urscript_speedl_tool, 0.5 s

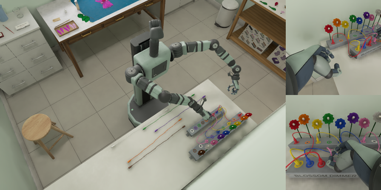R 518 1503 672, 74 64 18, 25 -1 -97, 0, tips 16 30 91, 16 44 92, 5 37 56, -9 36 49. L 697 1473 872, -53 76 -37, -57 0 82, 12, tips 14 -22 91, 15 -57 91, 5 -37 63, -9 -34 55. Base. Camera 1570, -2 86 50, 100 3 0

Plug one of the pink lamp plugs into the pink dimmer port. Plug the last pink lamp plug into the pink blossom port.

speedl(in_tool([-0.006, 0.001, 0.002, 0.00, 0.00, 0.00]), a=5) # right
rq_move(255) # right
set_thumb([0.001, 0.003, -0.001]) # right
set_index([0.001, -0.005, -0.003]) # right
set_middle([0.000, -0.001, -0.004]) # right
set_ring([0.000, 0.002, -0.005]) # right
speedl(in_tool([0.000, 0.000, 0.000, 0.00, 0.00, 0.00]), a=5) # left
rq_move(218) # left
set_thumb([0.000, 0.000, 0.000]) # left
set_index([0.000, 0.000, 0.000]) # left
set_middle([0.000, 0.000, 0.000]) # left
set_ring([0.000, 0.000, 0.000]) # left
set_base([0.000, 0.000, 0.000])
